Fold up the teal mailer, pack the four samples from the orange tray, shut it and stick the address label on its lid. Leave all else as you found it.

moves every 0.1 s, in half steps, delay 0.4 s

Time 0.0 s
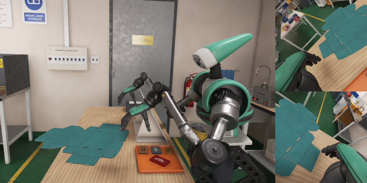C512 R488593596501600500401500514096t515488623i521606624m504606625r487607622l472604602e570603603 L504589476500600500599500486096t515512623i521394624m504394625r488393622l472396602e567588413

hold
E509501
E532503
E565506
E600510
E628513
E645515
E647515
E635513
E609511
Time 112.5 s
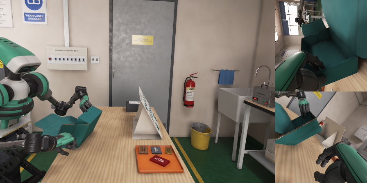C512 R427616466521587544539451578018t515530624i523563626m506564626r490540566l478539559e332599445 L429606578570569481519508598011t515457623i524432625m506430624r490457556l478458551e352622654

L518508498507498521500t501481491
L520512498507498521500t502478490i498514496m500507498
L520516498507498521500t502475488i498515495m500508498
L518518496509498521500t503474487i498516495m500509498
L516520496509498521500
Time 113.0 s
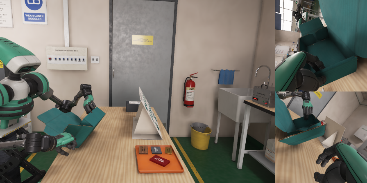C512 R427616466521588544539452578019t515530624i524563626m506564625r490540566l479539559e332599445 L434607578557581486515506599011t515457623i524432625m506430624r490457556l478458551e362618650

L514524498509498521500
L514528498509500523500
L514532496511500523500
L514534496511500523500t507473487i499515496m500511497
L510538497511500523500
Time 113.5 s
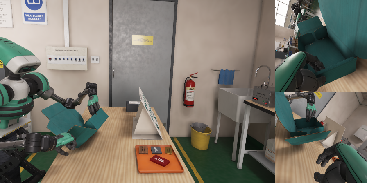C512 R427616466521588544539452578019t515530624i524563626m506564625r490540566l479539559e332599445 L438608577543590491512504599010t513457623i523433625m506431624r490457556l478458551e370613646

L508540497511500523500
L512524499508500519500t506471486m500508497
L512520497508500519500
L510524497508500519500
L510526497508500519500t504471485
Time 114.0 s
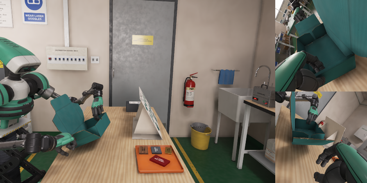C512 R427616466521588544539452578019t515530624i524563626m506564625r490540566l479539559e332599445 L441613577525597497511500599011t512458624i523433625m506432624r490457556l478458551e376609640

L510528499508502517500
L506524499508502515500
hold
L500510500504500502500
Lt503470484m500506498
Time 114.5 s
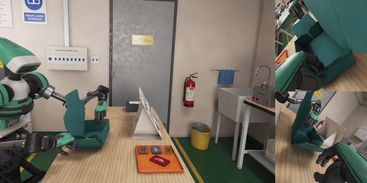C512 R428616466521588544539452578019t515530624i524563626m506564625r490540566l479539559e332599445 L443619576507600503510496599011t513459624i523433625m506433624r490457556l478458551e381605635

hold
hold
hold
R500498500
R498498500 Lt502470484i499514496
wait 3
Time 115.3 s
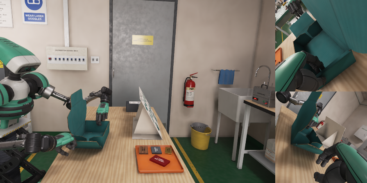C512 R427616466521588544539452578019t515530624i524563626m506564625r490540566l479539559e332599445 L444621576500600506511494599011t513459624i523433625m506433623r490457556l478458551e383603632

L501508494510496499500t500481492i499508498m500503499
L501506490518490498500t500497499i500502500m500501500
R500500500 L502506484524486497500t500501500i500499500m500499500
L502506484524486497500i500497500m500498500
L500512486524492497500t500500499i500497500m500497500
L499522492526498497500t500500499i500497500m500497500
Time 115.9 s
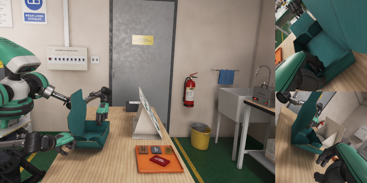C512 R427616466521588544539452578019t515530624i524563626m506564625r490540566l479539559e332599444 L444621576500600507510493599011t513459624i524433625m507433623r490457556l478458551e383603632

L499530492526500499500t501504499i500495501m500495501r500502502l501501502
L501530494526500499500t502509499i500494501m500494502r500503504l500501503
L501530494528500499500t502510499i499494501m499493502r500502507l501502506
L500526496528500499500t502508499m499495502l500501504
L500518498518500498500t501492499i499502500m500501500r500500506l501501505
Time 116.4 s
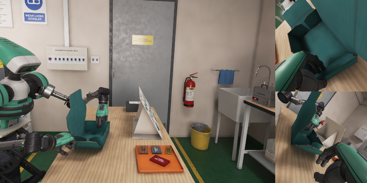C512 R427616466521588544539452578019t515530624i524563626m506564625r490540566l479539559e332599444 L444623574500596527501473596021t513466625i524430624m507430623r490457556l478458551e385601628

L500510502508500499500t501477496i500509499m500509498r500500501l501500502
L500508504t503465490i499514497m500515496r500499498l501500499
Lt503463488i499517497m500519495r500500497
Lt503470489i498518496m499519494r500500497
Lt502480493i499517496m499517495r500500497l500499498
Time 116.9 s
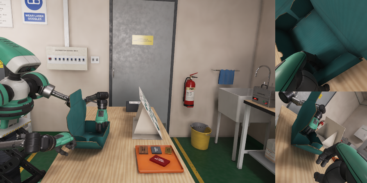C512 R427616466521588544539452578019t515530624i524563626m506564625r490540566l479539559e332599444 L444628573501589546501454589042t515479624i523423626m506420626r490459563l478460557e387598623

Lt501483493m499508498r500499498l500499498
L502502500t501484494r500499497l500499498
Lt501483493i499510498m500506499r500499497l500499498
L504500500504498500500l500499498
L504498502t500482493i499511497m500508498r500499498l500499498
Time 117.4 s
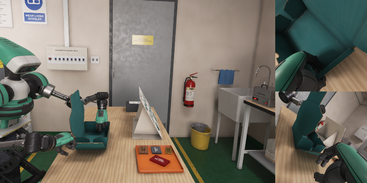C512 R427616466521588544539452578019t515530624i524563626m506564625r490540566l479539559e332599444 L444628573501588547501453588009t516458620i523434624m506434622r490459561l479460555e387599623

hold
L502496502
hold
hold
hold
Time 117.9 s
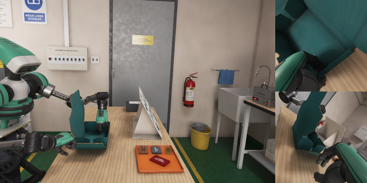C512 R427616466521588544539452578019t515530624i524563626m506564625r490540566l479539559e332599444 L445628573501588547500453588009t516458621i523434624m506434622r490458557l478458552e387598623

L500502502t499486495i499509498m500507498
L500506502t498491496i499507498m500505498
L500512502t497494498i500505499m500504499
L500516500t497496499m500503499
L500518500t498497499i500504499m500502500
L500522502t499497499i500503499m500501500
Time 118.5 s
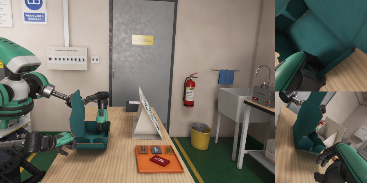C512 R427616466521588544539452578019t515530624i524563626m506564625r490540566l479539559e332599444 L445628573501588547500453588009t515458622i523434624m506434623r490457557l478458551e387598623

L500522502t500496499i500502500
L498522502i500500501m500500501
L498520502t501496500
hold
Lt503493499m500499501
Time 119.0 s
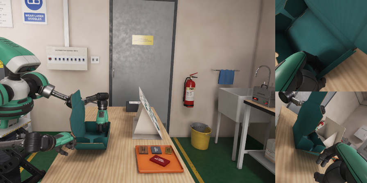C512 R427616466521588544539452578019t515530624i524563626m506564625r490540566l479539559e332599444 L445630573501589546499454589011t513461622i524435624m506435622r490457556l478458551e387599623

hold
Lt503492498
Lm500499500
L502504500500500500500t503486495i499505499m500503499
L500510502502500502500t504477490i498510497m500508497
L500512502504500502500t504478490i498511497m500509497
L498508502t503480491i499511496
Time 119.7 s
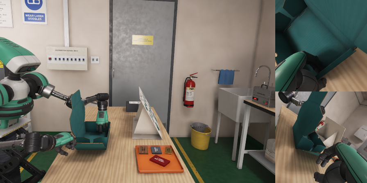C512 R427616466521588544539452578019t515530624i524563626m506564625r490540566l479539559e332599444 L445630573501589546499454589014t514462623i524433625m506433624r490457556l478458551e387599623

L498506502m500508497
L500502502t502481492
L500500502
L500496502
hold
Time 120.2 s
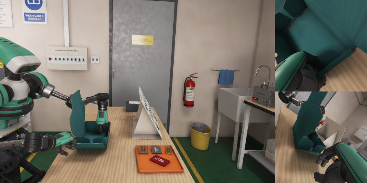C512 R427616466521588544539452578019t515530624i524563626m506564625r490540566l479539559e332599444 L445630573501589546500454589009t515458621i523434624m506434623r490456556l478458551e387599623

hold
hold
L500498500t501486494i499508498m500507497
Lt500495498i500503499m500502499
L500498498t500501500i500499500m500499500r500500501
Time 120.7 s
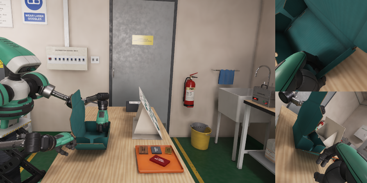C512 R427616466521588544539452578019t515530624i524563626m506564625r490540566l479539559e332599444 L446629574501589547500453589009t515458621i524434624m506434624r490456556l478458551e387599623

L500498498t500501500i500499500m500498500r500500501
L500496498500500502500t500501500i500498500m500498500r500500501
Lt500502500i500498500m500497500r500500499
L500498498t500504500i500496500m500496500r500500499
L502496498t500504500m500498500
L502482498i500498500m500501500
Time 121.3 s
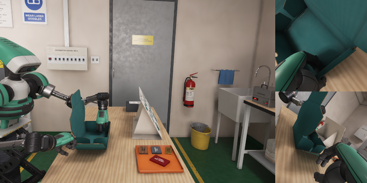C512 R427616466521588544539452578019t515530624i524563626m506564625r490540566l479539559e332599444 L446629573500588547500453588013t515460622i524432624m506432623r490456557l478458551e387598622

L500466500t500505501i500501500r500501502l500501501
L498458500t500510502i500501501m500501501r500504504l500502503
L498460500498500500500t500511502i500501501m500499501r500502504l501502506
L498474502486498500500r500502506l500501504
L499488506472494499500t500505501m500499501l500500502
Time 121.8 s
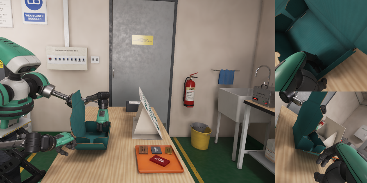C512 R427616466521588544539452578019t515530624i524563626m506564625r490540566l479539559e332599444 L446627573500588547500453588020t515464622i524428624m506430623r490456556l478458551e388597621

L497496510462492501500m500499501r500501505l500500502
L497498510460492501500r500500502
L499500508466494500500t500501500r500500502
L501504506474498499500l501500501
L500506504476500499500
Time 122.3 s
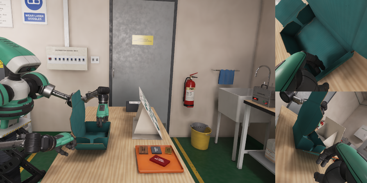C512 R427616466521587544539452578019t515530624i524563626m506564625r490540566l479539559e332599444 L446620573499593535498465593032t515476624i524429625m506429625r490460563l478460556e388596624

L498506504478500499500l500500501
L498504504486500500500l500501501
hold
hold
Lt500498500i500502500m500503500
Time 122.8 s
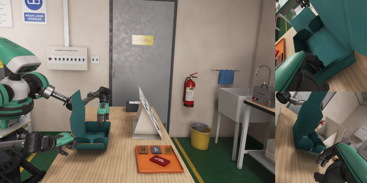C512 R427616466521588544539452578019t515530624i524563626m506564625r490540566l479539559e332599444 L445621574499599512495488599033t515477624i524429625m506429625r490460566l479460558e383604631

Lt500496500i500505500m500505500
Lm500505500
Lt500496500i500505500m500505500
Lt500497500i500505500m500505500
Lt500497500i500505500m500505500
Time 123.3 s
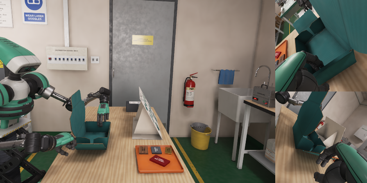C512 R427616466521588544539452578019t515530624i524563626m506564625r490540566l479539559e332599444 L445621574499600505495495600031t515477624i524430625m506430625r490460566l479461559e381606632

Lt500497500i500505500m500506500
Lt500496500i500505500m500506500
Li500505500m500506500
Lt500496500i500506500m500506499
Lt500496500i500506500m500506499
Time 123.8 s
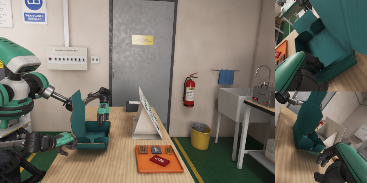C512 R427616466521588544539452578019t515530624i524563626m506564625r490540566l479539559e332599444 L445621574499600505495495600019t515471624i524437625m506438626r490460566l479461559e381606632

Li500506500m500506500
Lt500495499i499503499m500503499
Lt502483494i497507496m499507495r500500498l500499498
Lt503472488i496512494m499511492r500500497l501500497
Lt504470486i497514493m498513492l501499497
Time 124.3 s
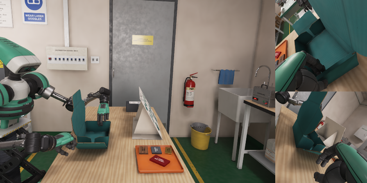C512 R427616466521588544539452578019t515530624i524563626m506564625r490540566l479539559e332599444 L445621574499600505495495600007t515467624i524445626m507445626r490460566l479461559e381606632

Li497515494m498514493r500500497l501499498
Lr500500497l500500498
Lm503514493l500500498
Lr500500497l500500498
hold
